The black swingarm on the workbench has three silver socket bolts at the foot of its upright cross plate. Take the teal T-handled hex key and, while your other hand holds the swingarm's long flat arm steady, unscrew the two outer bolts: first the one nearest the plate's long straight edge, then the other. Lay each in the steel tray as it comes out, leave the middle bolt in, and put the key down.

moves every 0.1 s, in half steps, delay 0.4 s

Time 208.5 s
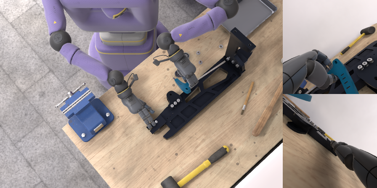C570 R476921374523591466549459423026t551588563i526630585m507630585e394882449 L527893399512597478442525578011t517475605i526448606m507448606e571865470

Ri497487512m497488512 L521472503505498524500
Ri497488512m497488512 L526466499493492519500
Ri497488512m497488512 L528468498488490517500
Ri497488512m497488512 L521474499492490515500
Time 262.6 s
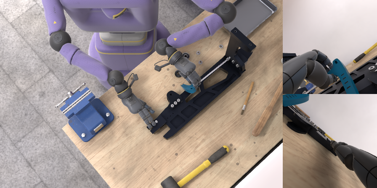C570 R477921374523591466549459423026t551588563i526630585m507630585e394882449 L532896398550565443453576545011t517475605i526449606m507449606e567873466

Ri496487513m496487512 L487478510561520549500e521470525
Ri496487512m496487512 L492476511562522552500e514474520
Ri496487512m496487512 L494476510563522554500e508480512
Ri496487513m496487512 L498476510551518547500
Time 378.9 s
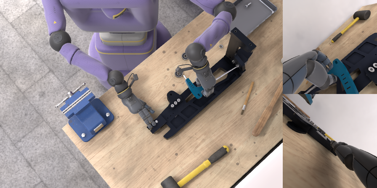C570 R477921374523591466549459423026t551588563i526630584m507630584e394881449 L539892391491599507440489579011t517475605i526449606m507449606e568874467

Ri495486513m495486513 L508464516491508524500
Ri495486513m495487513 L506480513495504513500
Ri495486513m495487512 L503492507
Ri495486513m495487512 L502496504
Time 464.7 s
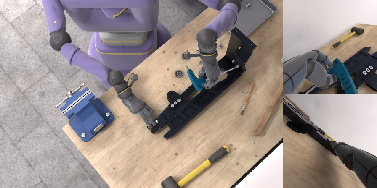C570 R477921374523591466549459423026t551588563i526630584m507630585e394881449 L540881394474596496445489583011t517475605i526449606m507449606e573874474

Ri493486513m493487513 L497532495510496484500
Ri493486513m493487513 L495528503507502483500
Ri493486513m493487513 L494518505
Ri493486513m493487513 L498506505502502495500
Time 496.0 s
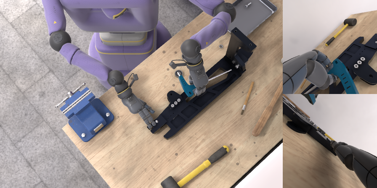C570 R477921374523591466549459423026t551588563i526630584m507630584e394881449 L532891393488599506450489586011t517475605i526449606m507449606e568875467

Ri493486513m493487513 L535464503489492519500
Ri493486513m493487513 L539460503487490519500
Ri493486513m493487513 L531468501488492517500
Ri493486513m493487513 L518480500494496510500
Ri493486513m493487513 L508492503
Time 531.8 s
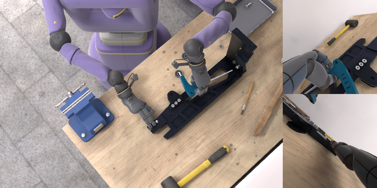C570 R477921374523591466549459423026t551588563i526630585m507630585e394881449 L535888392482598501448489585011t517475605i526449606m507449606e570875469

Ri492487513m492488512 L501496502
Ri492487513m492487512 L500496504
Ri492486513m492487512 L501494506
Ri492487513m492487512 L501490506
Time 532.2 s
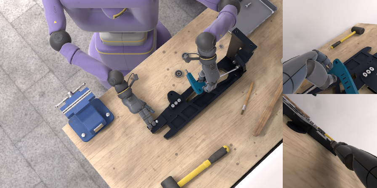C570 R477921374523591466549459423026t551588563i526630584m507630584e394881449 L540883392473596495445489583011t517475605i526449606m507449606e573874473

Ri492487513m492487512 L501488506
Ri492487513m492487512 L500490504
Ri492487513m492487512 L500496500501498497500
Ri492487513m492487512 L498502496505496496500
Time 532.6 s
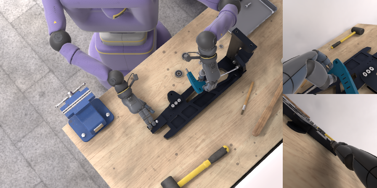C570 R477921374523591466549459423026t551588563i526630585m507630585e394881449 L540882393473596495446489583011t517475605i526449606m507449606e573874474

Ri492487513m492488512 L496516491508494489500
Ri492487513m492488512 L498526486513492485500
Ri492487513m492487512 L499532485515490484500
Ri492486513m492487512 L501534488512492483500
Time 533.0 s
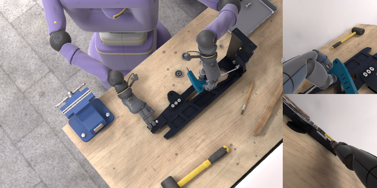C570 R477921374523591466549459423026t551588563i526630585m507630585e394881449 L540882393475597496444489582011t517475605i526449606m507449606e573874473

Ri492486513m492487513 L498532496509498482500
Ri492486513m492487512 L495528504507502483500
Ri492486513m492487512 L497516508
Ri492486513m492487512
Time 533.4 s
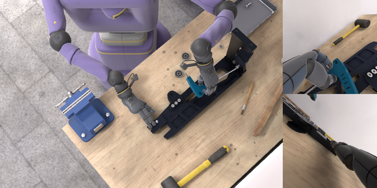C570 R477921374523591466549459423026t551588563i526630584m507630584e394881449 L540888390485599503439489578011t517475605i526449606m507449606e568875467

Ri492487513m492487512
Ri492486513m492487513
Ri492486513m492487513 L504498503
Ri492486513m492487513 L496498497
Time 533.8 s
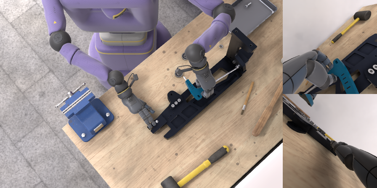C570 R477921374523591466549459423026t551588563i526630584m507630584e394881449 L539892390492600506439491579011t517475605i526449606m507449606e567875466

Ri492486513m492487513 L490496494500500500500
Ri492486513m492487513 L493478499493504512500
Ri492486513m492487513 L500458509485506525500
Ri492486513m492487513 L509454518482506526500
Ri492486513m492487513 L509462518484506523500e529492537
Ri492486514m492487513 L506476513491504513500
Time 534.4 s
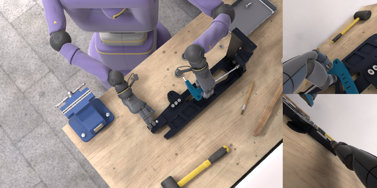C570 R477921374523591466549459423026t551588563i526630584m507630584e394881449 L538892389491599505440490579011t517475605i526449606m507449606e567875466

Ri492486514m492487513 L503488507
Ri492486513m492487513 L502496504
Ri492486513m492487513 L502496504
Ri492486513m492487513 L501492506
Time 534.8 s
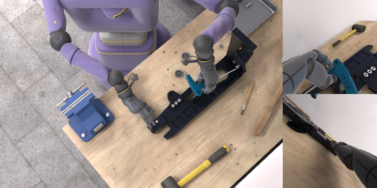C570 R477921374523591466549459423026t551588563i526630584m507630584e394881449 L540884392474596495445489583011t517475605i526449606m507449606e573874473

Ri492486513m492487513 L499490507
Ri492486513m492487513 L501488506
Ri492486513m492487513 L500490504
Ri492486513m492487513 L500494500504498498500
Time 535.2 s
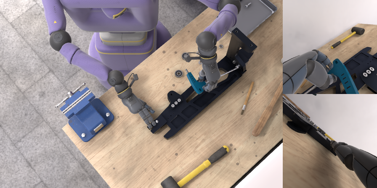C570 R477921374523591466549459423026t551588563i526630585m507630585e394881449 L540883393473596494445489583011t517475605i526449606m507449606e573874474

Ri492486513m492487512 L498504496505496496500
Ri492486513m492487512 L498516490508494489500
Ri492486513m492487512 L496528486513492485500
Ri492486513m492487512 L499532485514492482500
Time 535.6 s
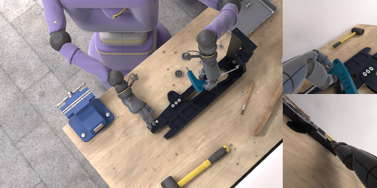C570 R477921374523591466549459423026t551588563i526630585m507630585e394881449 L540881393473596495445489583011t517475605i526449606m507449606e573873473

Ri492487513m492487512 L501534488512492483500
Ri492487513m492487512 L498532496510496484500
Ri492487513m492487512 L495528504507502483500
Ri492487513m492487512 L496516506
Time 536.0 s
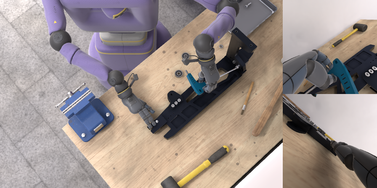C570 R477921374523591466549459423026t551588563i526630585m507630585e394881449 L540886391481598500441488580011t517475605i526449606m507449606e569874469

Ri492486513m492487513 L502506504
Ri492486513m492487513
Ri492486513m492487513
Ri492486513m492487513 L502498504
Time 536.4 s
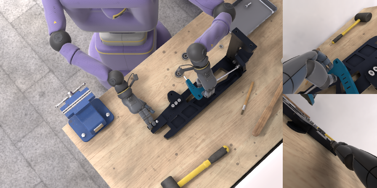C570 R477921374523591466549459423026t551588563i526630584m507630584e394881449 L539892390492599506439490579011t517475605i526449606m507449606e567875466

Ri492486513m492487513 L496498497
Ri492486513m492487513 L490496494498500501500
Ri492486513m492487513 L491478500493504512500
Ri492486513m492487513 L498458510484506523500
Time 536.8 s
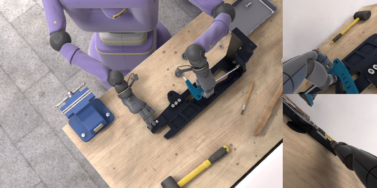C570 R477921374523591466549459423026t551588563i526630584m507630584e394881449 L539892390492600506439490579011t517475605i526449606m507449606e567875466

Ri492486513m492487513 L509454518482506526500
Ri492486513m492487513 L511462519486506522500
Ri492486513m492487513 L508476512493504512500
Ri492486513m492487513 L503490505
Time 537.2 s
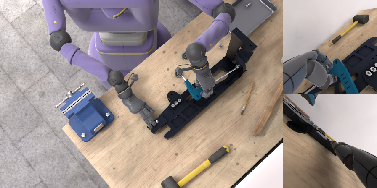C570 R477921374523591466549459423026t551588563i526630584m507630584e394881449 L538888390484599501442490581011t517475605i526449606m507449606e569875468

Ri492486513m492487513 L500496504
Ri492486513m492487513 L500496504
Ri492486513m492487513 L501492506
Ri492486513m492487513 L501488506
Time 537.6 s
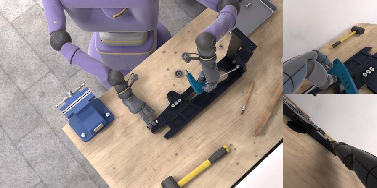C570 R477921374523591466549459423026t551588563i526630584m507630584e394881449 L540883392473596495445489583011t517475605i526449606m507449606e573875473

Ri492486513m492487513 L501488506
Ri492486513m492487513 L500490504
Ri492486513m492487513 L498496501502498499500
Ri492486513m492487513 L498504496505496496500
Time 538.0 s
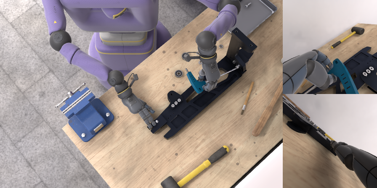C570 R477921374523591466549459423026t551588563i526630584m507630584e394881449 L540882393473596495445489583011t517475605i526449606m507449606e573874474

Ri492486513m492487513 L498516490508494489500
Ri492486514m492487513 L498526486513492485500
Ri492486514m492487513 L499532485515492484500
Ri492486514m492487513 L501534488512492483500
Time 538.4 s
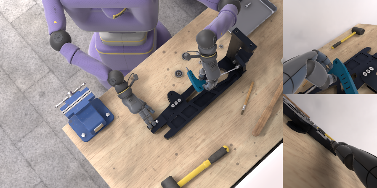C570 R477921374523591466549459423026t551588563i526630584m507630584e394881449 L540882393475597496444489582011t517475605i526449606m507449606e572874473

Ri492486513m492487513 L498532496509496482500
Ri492487513m492488512 L495528504506502484500e495502494
Ri492486513m492487513 L498518505
Ri492487512m492488512 L503506505503500496500
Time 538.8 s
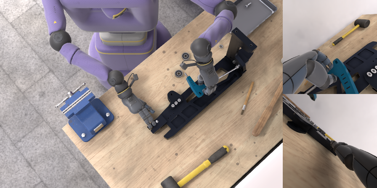C570 R477921374523591466549459423026t551588563i526630585m507630585e394881449 L540888390485599503439489579011t517475605i526449606m507449606e568875467

Ri492487512m492488512 Lt503463481
Ri492487512m492488512
Ri492487513m492487512 L504498503
Ri492487513m492487512 L496498497
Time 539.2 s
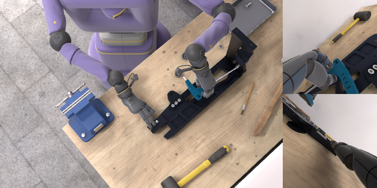C570 R477921374523591466549459423026t551588563i526630585m507630585e394881449 L539892390492600506439491579011t518475605i526449606m507449606e567875466

Ri492486513m492487512 L491494495498500501500
Ri492486513m492487512 L494476501491504513500
Ri492487513m492487512 L498456510483506524500
Ri492487513m492488512 L506452517483506526500
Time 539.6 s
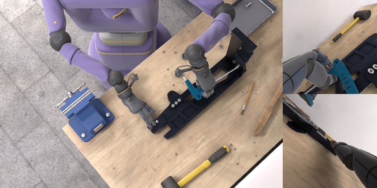C570 R477921374523591466549459423026t551588563i526630585m507630585e394881449 L539893390492599506439490579011t517475605i526449606m507449606e567875466

Ri492487513m492488512 L509460518486506522500
Ri492487513m492487512 L506476513491504513500
Ri492486513m492487513 L503490507
Ri492486513m492487513 L502496504
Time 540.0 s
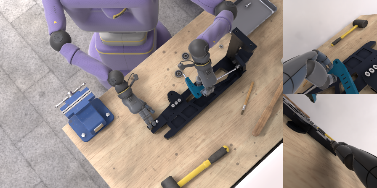C570 R477921374523591466549459423026t551588563i526630584m507630584e394881449 L539886391479598498443490582011t517475605i526449606m507449606e571875470

Ri492486513m492487513
Ri492486513m492487513 L500492504
Ri492486513m492487513 L501490506
Ri492486513m492487513 L499488507
